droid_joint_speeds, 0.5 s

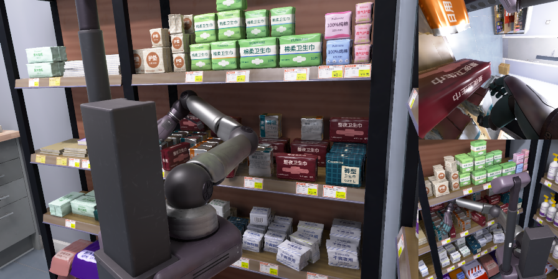R joints -20 86 110 62 -53 89 -136, 315 546 979, -13 72 -68, -89 -39 -24, 56, tips 15 11 124, 21 82 126, 4 82 125, -13 83 121, -28 84 109. Torso joints 607. Base. Camera -391 -607 1330, 64 73 -25, 74 -67 -7

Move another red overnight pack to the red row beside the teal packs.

[-0.05, -0.06, 0.03, -0.13, 0.10, 0.10, 0.04, 0.40, 0.000, -0.004, 0.000, 0.000, 0.006, 0.000, 0.000, 0.004, 0.000, 0.000, 0.004, 0.001, 0.000, 0.005, 0.000, 0.000, 0.000, 0.000, 0.000]
